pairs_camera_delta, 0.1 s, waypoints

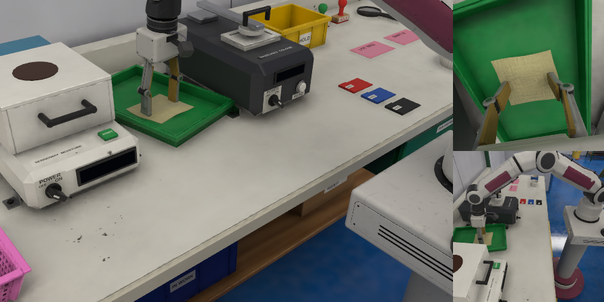R -151 -114 1179, -10 80 59, -62 41 -67, 75. Camera 584, 3 -83 -55

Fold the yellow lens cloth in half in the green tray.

position x=+6 y=+5 z=-1 rotation rx=+0.0 ry=+0.3 rz=-0.6 grip=-1
